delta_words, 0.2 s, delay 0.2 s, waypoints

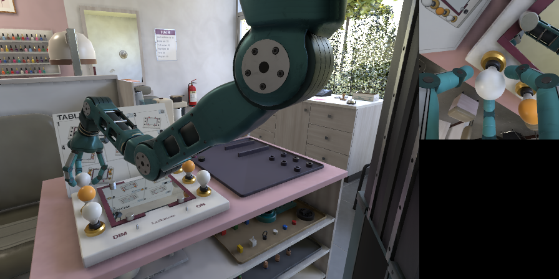R -405 337 675, -18 97 -18, 69 0 -72, 52, tips 0 -35 152, 30 17 153, -30 17 152. Base. Camera 427, -1 30 95, 100 2 0

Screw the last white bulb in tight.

R right 0 cw 1 close 11t500505500i495497500m504498500 B500500500
